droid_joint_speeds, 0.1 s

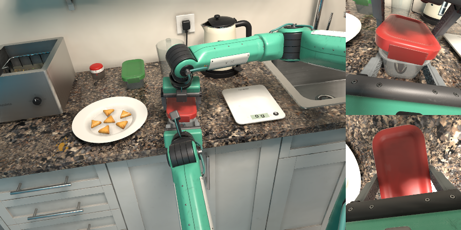R joints 74 32 -76 96 -122 100 111, 656 -180 985, 25 -22 -94, -78 -62 -6, 97. L joints 23 3 -40 96 -151 37 -11, 626 -143 942, 60 -76 -26, -78 -62 0, 78. Torso joints 680. Camera 150 424 1535, 54 -59 -60, -78 -62 -9

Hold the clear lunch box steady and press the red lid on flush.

[0.03, -0.10, -0.12, -0.06, -0.09, 0.14, 0.01, 0.21, 0.00, 0.00, 0.00, 0.00, 0.00, 0.00, 0.00, 0.34, 0.000]
